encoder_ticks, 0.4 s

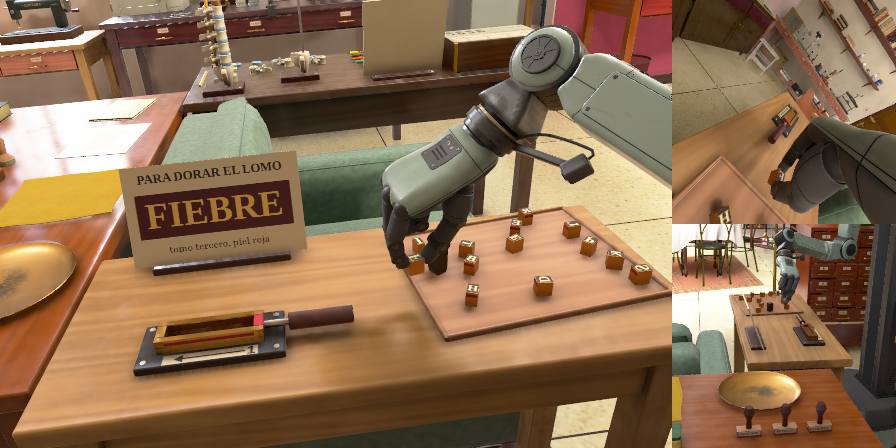R joints -18 5 101 36 -83 -77, 504 265 853, 24 8 -97, -6 100 7, 5, tips 19 38 148, 21 72 150, 8 53 77, -14 50 69. Torso joints 696. Camera -24 452 1213, 86 -15 -49, -21 -98 -7
1847,2110,3200,2459,1107,1173,5,19,38,148,21,72,150,8,53,77,-14,50,69,696

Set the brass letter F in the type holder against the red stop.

1692,2073,3245,2220,1288,1556,0,20,48,146,22,63,148,8,54,76,-14,51,67,696
